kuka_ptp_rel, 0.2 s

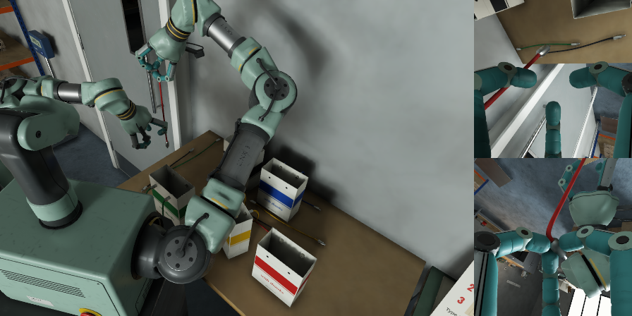R joints 120 21 -79 78 -85 97 36, 498 30 1390, 9 57 -82, -99 1 -10, 9, tips 0 -12 131, 13 8 133, -10 2 130. L joints 97 31 -79 123 -138 105 -138, 488 53 1163, 45 -21 -87, -84 24 -49, 39, tips 0 28 132, 24 -13 132, -24 -14 132. Torso joints 453. Base. Camera -229 -338 1801, 73 11 -68, 20 -98 6

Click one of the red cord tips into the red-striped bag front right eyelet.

R: PTP_REL {A1 -0.09, A2 -0.19, A3 0.01, A4 -0.26, A5 0.20, A6 0.18, A7 -0.27}
R: GRIP(0.0)
L: PTP_REL {A1 0.04, A2 -1.05, A3 -0.51, A4 -0.57, A5 -0.64, A6 -0.03, A7 0.10}
L: GRIP(39.2)
